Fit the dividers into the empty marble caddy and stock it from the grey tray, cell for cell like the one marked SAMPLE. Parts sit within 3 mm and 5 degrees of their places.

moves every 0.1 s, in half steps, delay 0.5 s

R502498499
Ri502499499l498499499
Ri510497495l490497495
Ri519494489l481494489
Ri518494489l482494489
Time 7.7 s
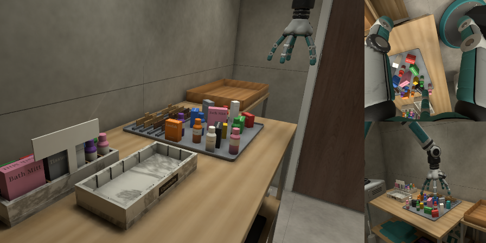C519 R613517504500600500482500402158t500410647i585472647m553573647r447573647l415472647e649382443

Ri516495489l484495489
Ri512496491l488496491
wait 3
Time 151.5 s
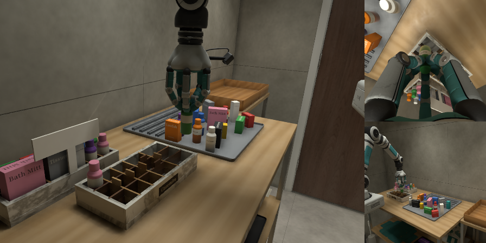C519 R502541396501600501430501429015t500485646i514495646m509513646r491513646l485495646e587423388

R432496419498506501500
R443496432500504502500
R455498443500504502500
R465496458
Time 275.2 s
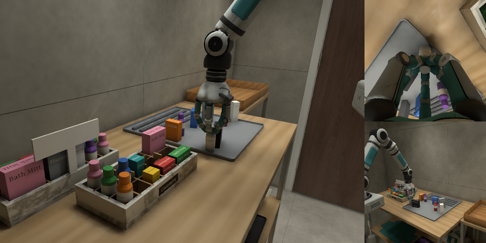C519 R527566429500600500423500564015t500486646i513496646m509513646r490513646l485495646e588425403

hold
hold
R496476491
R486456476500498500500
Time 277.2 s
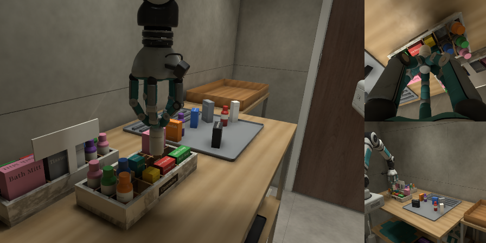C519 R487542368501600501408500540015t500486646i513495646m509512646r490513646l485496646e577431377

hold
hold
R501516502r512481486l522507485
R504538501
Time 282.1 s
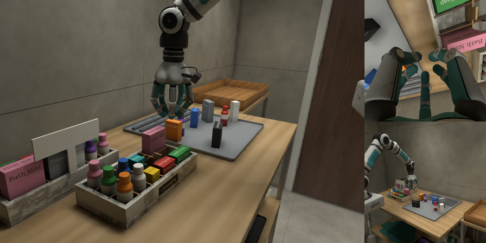C519 R497554432500600499403500522032t500476646i523493646m514519646r486520646l477493646e577435406

R507528522
R502518507
hold
hold
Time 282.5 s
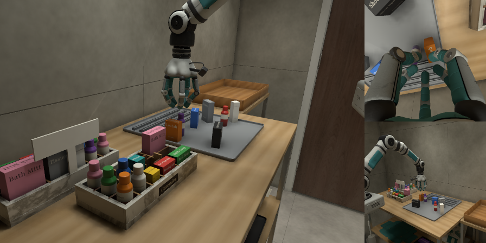C519 R502555456500600499402500517032t500476646i523493646m514519646r486520646l477493646e578439416

hold
hold
hold
R502500499
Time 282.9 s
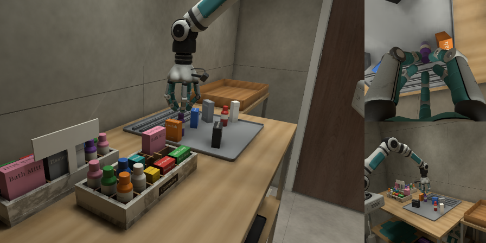C519 R503560461500600500401500517032t500476646i523493646m514519646r486520646l477493646e577441418

hold
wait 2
R502514499
R500530498
R500534498
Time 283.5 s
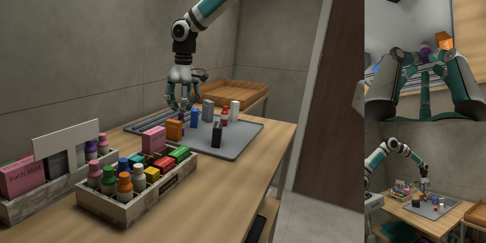C519 R503560461500600500401500517032t500476646i523493646m514519646r486520646l477493646e577441418

R500526500
R502514500
hold
hold
hold
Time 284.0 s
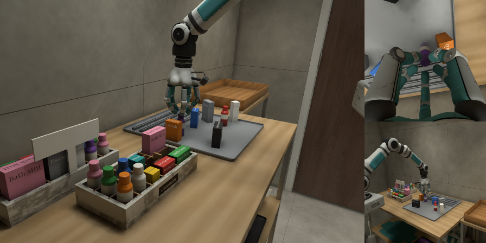C519 R503564461500600500401500517032t500476646i523493646m514519646r486520646l477493646e575443419

Rt500501500i499500500r501499500l501500500
Rt500505500i496501500m498497500r502497500l504501500
hold
Rt500505500i496501500m497497500r503497500l505501500
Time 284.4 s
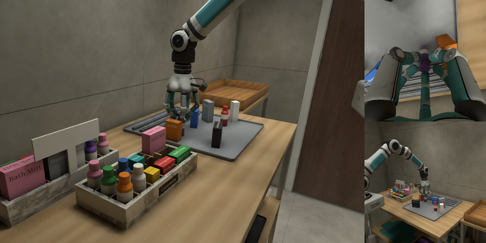C519 R503567461500600500401500517032t500476646i523493646m514519646r486520646l477493646e575444419

Rt500505500i496501500m497497500r503497500l505501500
Rt500505500i496501500m497497500r503496500l505501500
Rt500505500i496501500m498496500r502496500l505502500
Rt500500499i495502500m501500500r501498500l503501500
Rt500502499i499501499m499498499r501498499l502501499
Rt500508496i491503495m494491495r506491495l510503494
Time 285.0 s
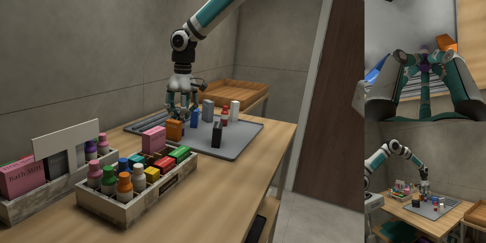C519 R503567461500600500401500517023t500482646i519494646m512516646r488517646l482494647e575444419

Rt500514493i483505489m488485489r511485489l518506488
Rt500516490i478507485m486481485r514481485l522507484
Ri479507486m486482486l522507486
Rt500515491r512482486
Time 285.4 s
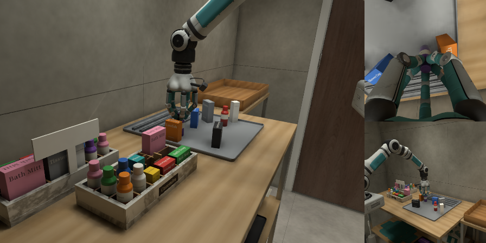C519 R503567461500600500401500517019t500484647i516495647m511515647r490515647l484495648e575444419

Rl521506486
hold
hold
R502486500
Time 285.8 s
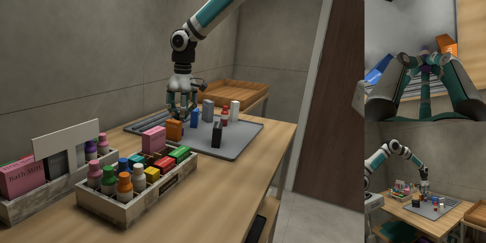C519 R503567461500600500401500517015t500486646i514495646m510513646r491514646l486496646e575444419

R502470500
R502454499
R502448499
R502462500
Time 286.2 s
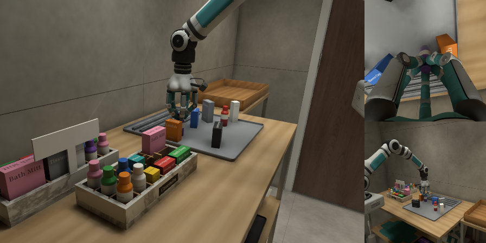C519 R503567461500600500401500517015t500486646i514495646m510513646r491513646l486495646e575444419

hold
hold
hold
R502472499
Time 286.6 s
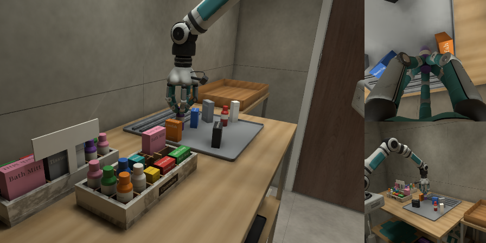C519 R503559461500600500401500517015t500486646i514495646m510513646r491513646l486495646e577440417

R501444496
R494420482
R485410461500498500500
R471424429
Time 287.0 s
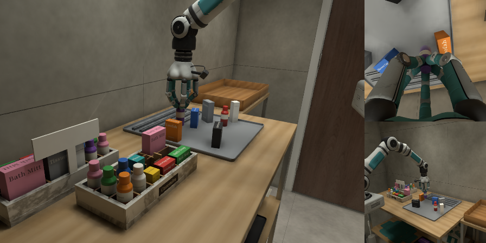C519 R503557461500600500401500517015t500486646i514495646m510513646r491513646l486495646e578440417

R459450403500496500500
R452478389
R451494384498496500500
R451504384498496500500
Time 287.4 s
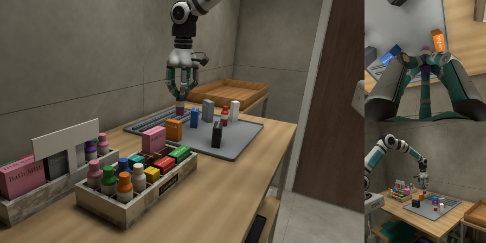C519 R501542457500600500401500517015t500486646i514495646m510513646r491513646l486495646e582433413

R453506385500496500500
R453508385500496500500
R453508387498494501500
R453508387
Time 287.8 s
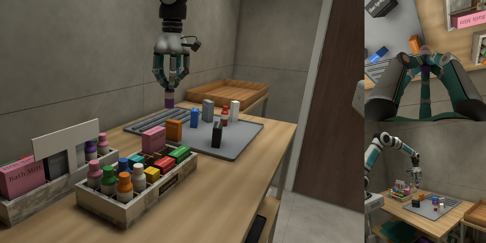C519 R491536433500600500401500514015t500486646i514495646m510513646r491513646l486495646e579432403

R453508387500496502500
R455508392500496500500
R458506398498496500500
R465504413
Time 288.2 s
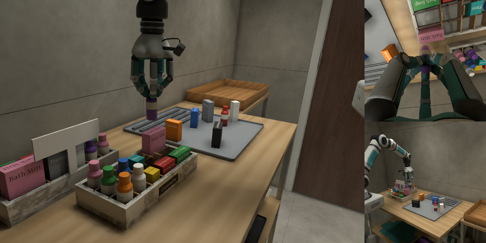C519 R480538408500600500401500511015t500486646i514495646m510513646r491513646l486495646e573436393

R471504429500498502500
R480502448
R487500464
R494498482
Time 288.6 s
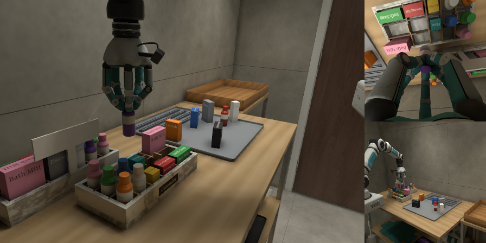C519 R469540384501600500400501508015t500486646i514495646m510513646r491513646l486495646e565443383

hold
hold
hold
hold
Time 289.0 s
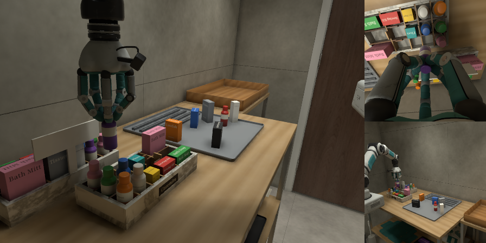C519 R464541371500600500400500507015t500486646i514495646m510513646r491513646l486495646e562449378

R503498503
hold
R503496503
hold
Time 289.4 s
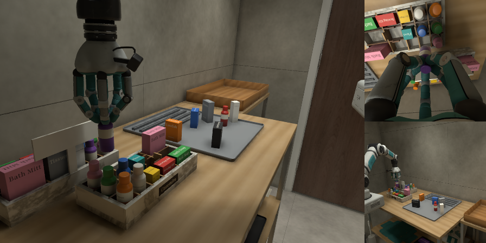C519 R463541370500600500400500507015t500486646i514495646m510513646r491513646l486495646e561450377

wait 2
R504516501
R506538501
R506562501498498500500
R506574501
R504572501
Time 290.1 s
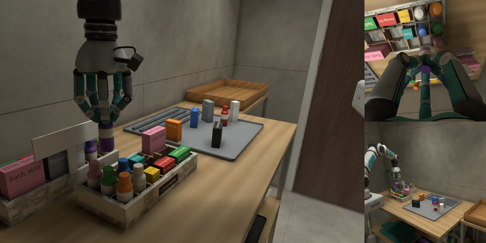C519 R463541370500600500400500507015t500486646i514495646m510513646r491513646l486495646e562450377

R504560501
R504546501
R504530501
R504514501
